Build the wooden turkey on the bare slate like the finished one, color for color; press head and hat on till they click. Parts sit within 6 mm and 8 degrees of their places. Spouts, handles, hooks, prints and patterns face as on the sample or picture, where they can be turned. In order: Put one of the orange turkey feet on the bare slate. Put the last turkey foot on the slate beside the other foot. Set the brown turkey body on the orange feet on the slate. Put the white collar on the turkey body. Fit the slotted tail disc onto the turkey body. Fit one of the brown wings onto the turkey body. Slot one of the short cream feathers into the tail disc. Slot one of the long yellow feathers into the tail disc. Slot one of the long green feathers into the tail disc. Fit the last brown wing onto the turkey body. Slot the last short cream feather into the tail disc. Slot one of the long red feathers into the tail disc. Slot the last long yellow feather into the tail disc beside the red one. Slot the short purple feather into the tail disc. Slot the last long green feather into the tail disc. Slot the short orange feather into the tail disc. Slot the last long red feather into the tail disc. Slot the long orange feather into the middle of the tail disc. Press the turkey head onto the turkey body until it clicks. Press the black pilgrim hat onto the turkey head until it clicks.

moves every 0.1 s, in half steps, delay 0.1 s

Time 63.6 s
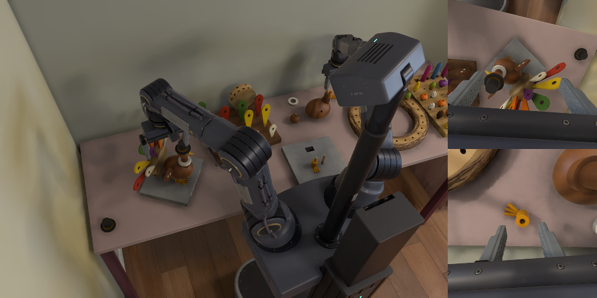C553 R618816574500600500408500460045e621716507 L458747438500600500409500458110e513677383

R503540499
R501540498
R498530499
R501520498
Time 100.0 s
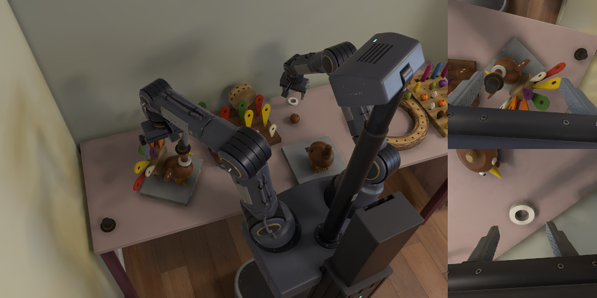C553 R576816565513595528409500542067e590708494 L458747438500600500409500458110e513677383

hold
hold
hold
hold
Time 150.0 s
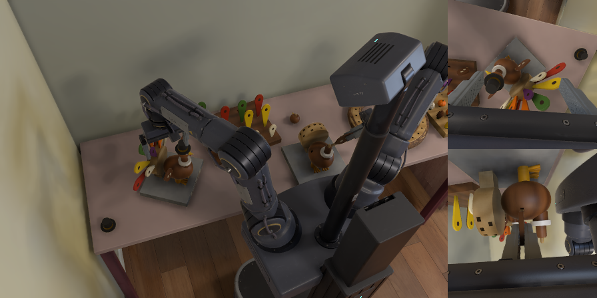C553 R611793486412541475528500404005e654695477 L458747438500600500409500458110e513677383

R491506495
R491506495
R491504495
R491504495
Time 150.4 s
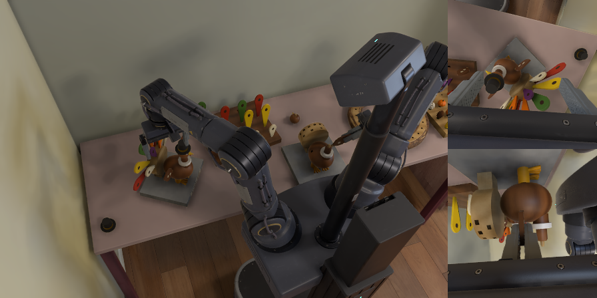C553 R610794485412541475528500404005e654695478 L458747438500600500409500458110e513677383

R489504494
R489504494
R489506494
R489506496500500500500
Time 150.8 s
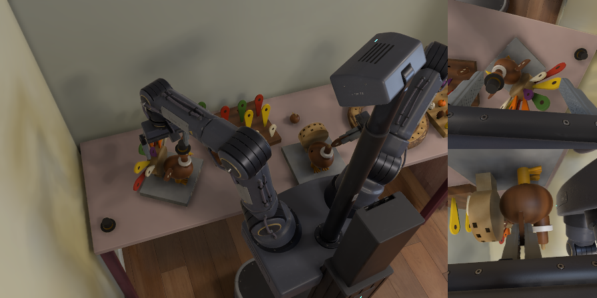C553 R608795485412541475527500404005e654696479 L459747438500600500409500458110e513677383

R501498498
hold
hold
hold
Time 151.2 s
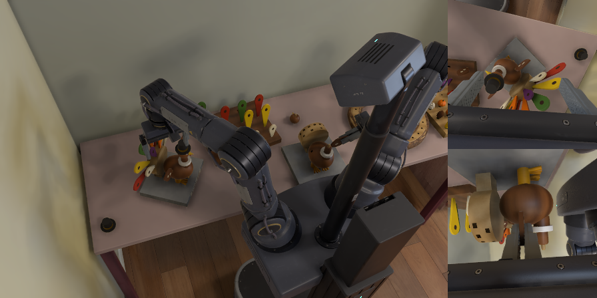C553 R608795485412541475527500404005e654696478 L458747438500600500409500458110e513677383

hold
hold
hold
hold
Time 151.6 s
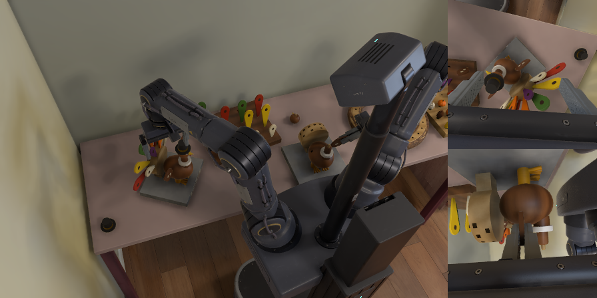C553 R608795485412541475527500404005e654696478 L458747438500600500409500458110e513677383

hold
hold
hold
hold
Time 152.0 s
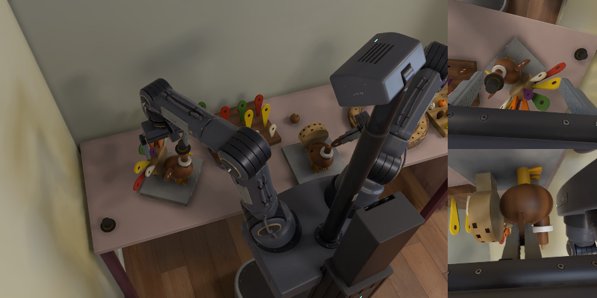C553 R608795485412541475527500404005e654696478 L458747438500600500409500458110e513677383

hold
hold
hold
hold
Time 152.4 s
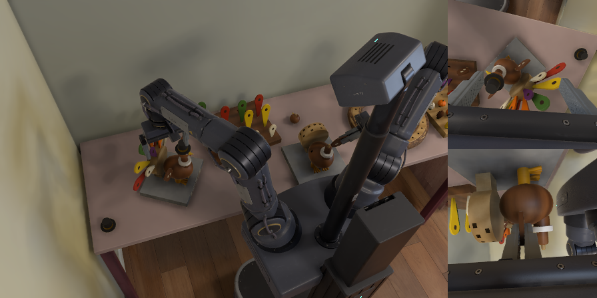C553 R608795485412541475527500404005e654696478 L458747438500600500409500458110e513677383

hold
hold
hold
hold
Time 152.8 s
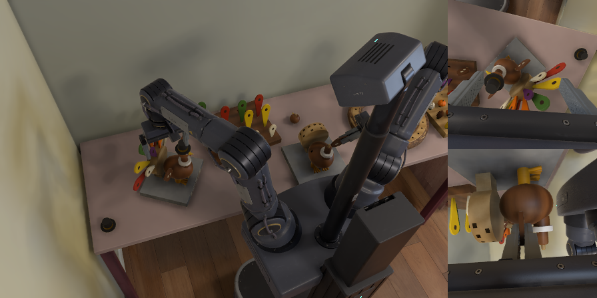C553 R608795485412541475527500404005e654696478 L458747438500600500409500458110e513677383

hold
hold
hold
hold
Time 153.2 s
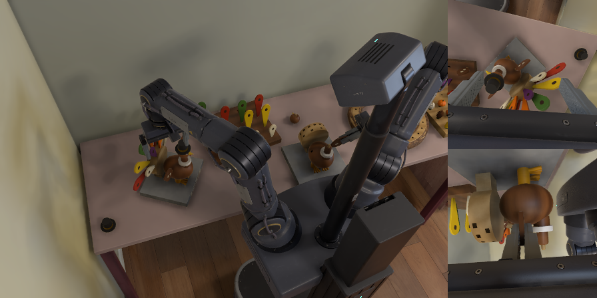C553 R608795485412541475527500404005e654696478 L458747438500600500409500458110e513677383

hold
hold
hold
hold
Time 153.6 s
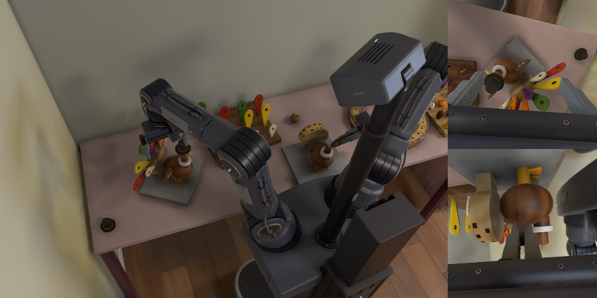C553 R608795485412541475527500404005e654696478 L458747438500600500409500458110e513677383

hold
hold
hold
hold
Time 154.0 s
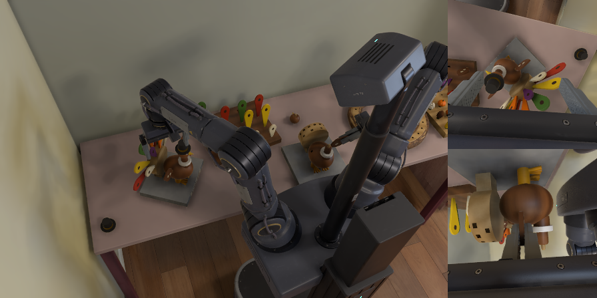C553 R608795485412541475527500404005e654696478 L458747438500600500409500458110e513677383

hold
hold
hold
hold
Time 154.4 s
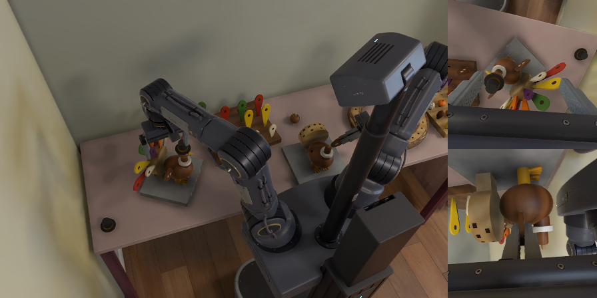C553 R608795485412541475527500404005e654696478 L458747438500600500409500458110e513677383

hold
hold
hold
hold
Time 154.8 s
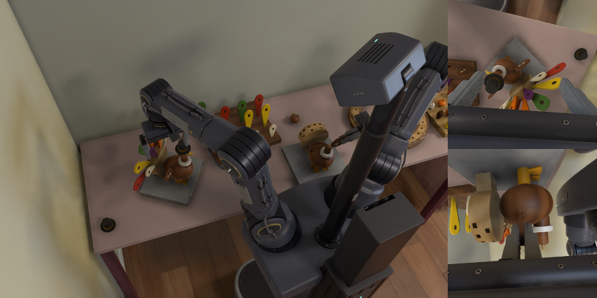C553 R608795485412541475527500404005e654696478 L458747438500600500409500458110e513677383

R501500498500500500510
hold
hold
hold
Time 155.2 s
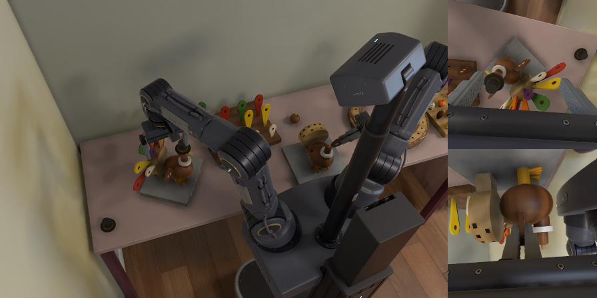C553 R608795485412541475527500404015e654696478 L458747438500600500409500458110e513677383

hold
hold
R504496499
R512492502
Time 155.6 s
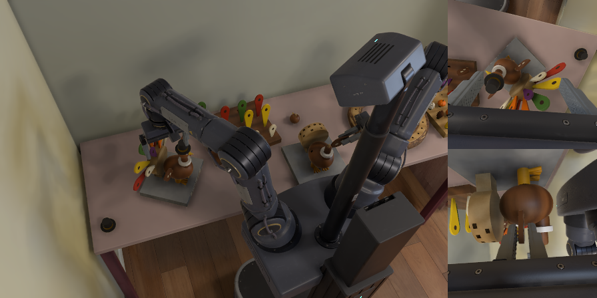C553 R608795485412541475527500404015e654696478 L458747438500600500409500458110e513677383

R527486507
R542478513
R540470514501500496508
R519462517505498491500
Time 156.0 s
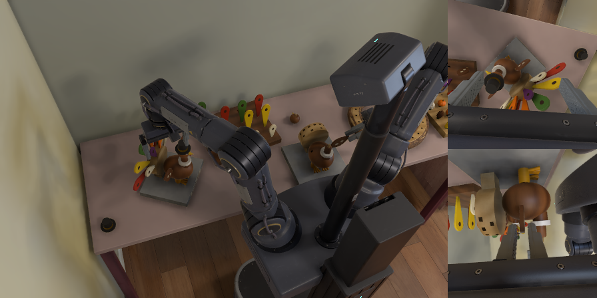C553 R615791488413542475527500404015e654693475 L459747438500600500409500458110e513677383

R491456520508496484500
R460452522510496478500
R437454522512496472500
R424460524513496469500
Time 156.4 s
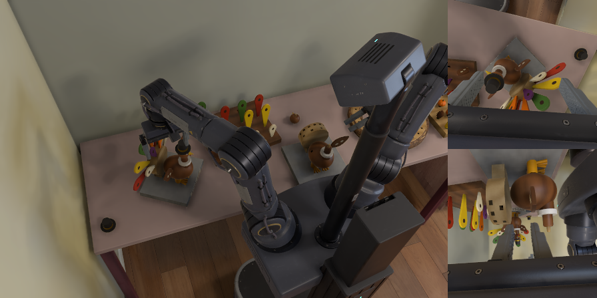C553 R608781493422558476531502405023e648684460 L458747438500600500409500458110e513677383

R416472528515496469500
R412484528515496469500
R411492530513494469500
R408500532513494469500
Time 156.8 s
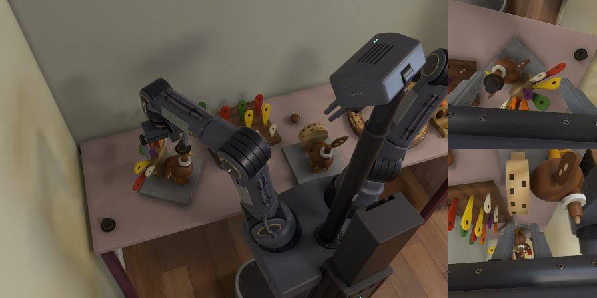C553 R589777500440577480536504407023e645682455 L458747438500600500409500458110e513677383

R412508533513496469500
R413514531513496469500
R411522530513494469500
R416534528511494468500
